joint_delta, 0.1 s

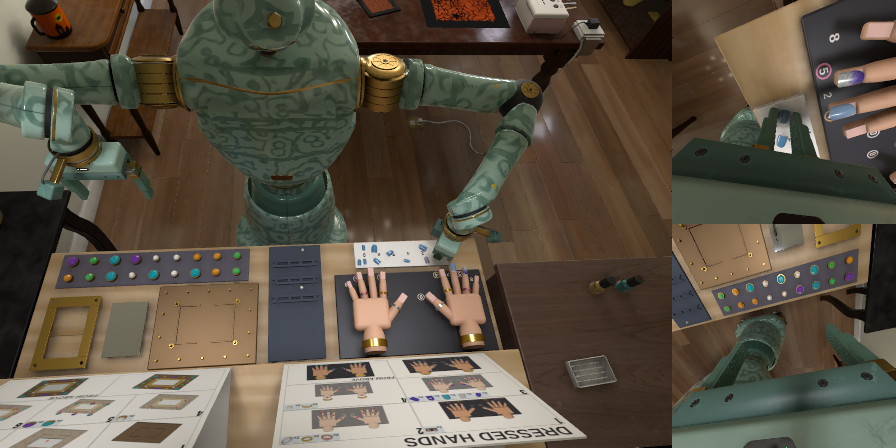R joints 141 70 -94 129 -110 134 -167, 367 -294 1045, 0 0 -100, 0 -100 0, 110. L joints 113 86 -113 122 110 -92 -57, 401 407 802, 0 0 -100, 86 -51 0, 19. Torso joints 205. Base. Camera 784 75 1682, -47 7 -88, 5 100 5

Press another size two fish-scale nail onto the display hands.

R500499500499500500500500 L498498499498498503499493 B500500500
